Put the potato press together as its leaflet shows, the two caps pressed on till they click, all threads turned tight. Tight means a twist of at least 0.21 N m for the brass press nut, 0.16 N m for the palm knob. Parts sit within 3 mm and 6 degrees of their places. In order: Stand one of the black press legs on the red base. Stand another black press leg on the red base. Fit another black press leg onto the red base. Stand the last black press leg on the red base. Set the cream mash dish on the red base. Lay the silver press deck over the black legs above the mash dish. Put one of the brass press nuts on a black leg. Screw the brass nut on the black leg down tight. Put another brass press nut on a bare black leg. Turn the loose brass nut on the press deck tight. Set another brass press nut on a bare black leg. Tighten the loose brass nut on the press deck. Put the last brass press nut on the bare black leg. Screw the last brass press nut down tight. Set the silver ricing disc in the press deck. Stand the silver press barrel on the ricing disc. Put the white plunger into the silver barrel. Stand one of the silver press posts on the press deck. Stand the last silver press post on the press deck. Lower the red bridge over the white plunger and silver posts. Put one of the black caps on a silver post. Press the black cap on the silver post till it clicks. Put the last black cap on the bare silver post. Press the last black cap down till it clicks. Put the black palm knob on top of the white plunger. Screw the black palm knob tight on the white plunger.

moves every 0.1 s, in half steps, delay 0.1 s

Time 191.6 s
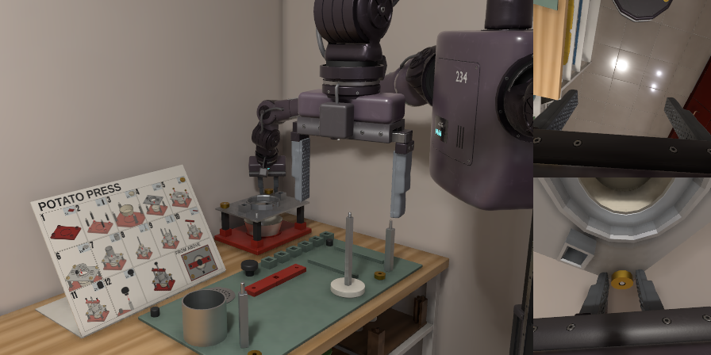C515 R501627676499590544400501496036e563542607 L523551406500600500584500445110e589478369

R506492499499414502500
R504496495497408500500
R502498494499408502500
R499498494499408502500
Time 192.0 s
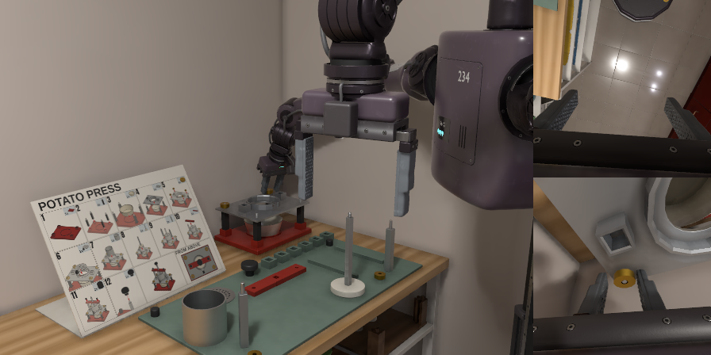C515 R501626676472590534423500436036e575531612 L524551406500600500584500445110e589478369

R500496497500410500500
R503496500500412500484
R504498498500438500500
R504498495499474502500
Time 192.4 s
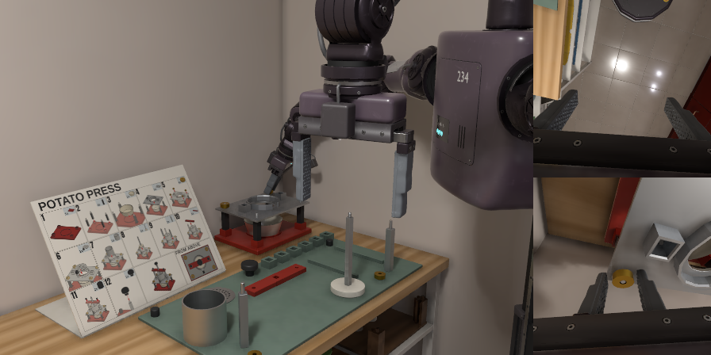C515 R501626676458590511475500403036e574534612 L523551406500600500584500445110e589478369

R504498495500520500500
R504500495501562498500
R504498495503584500500
R504498498502588501500
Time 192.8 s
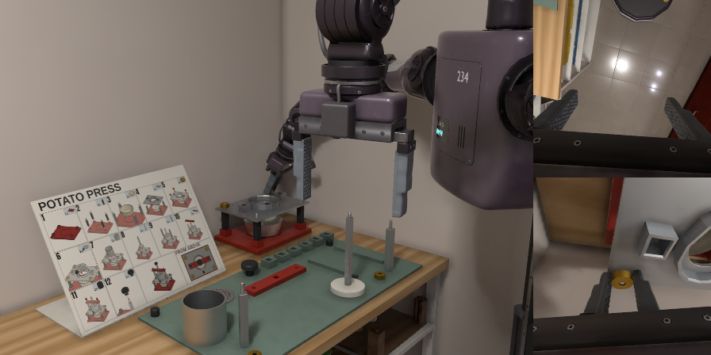C515 R501627675466590527441501420027e576530612 L524551406500600500584500445110e589478369

R503498500499590502500
R501498498499590502492e461544486
R503498500499590502500
R503498500500588503510
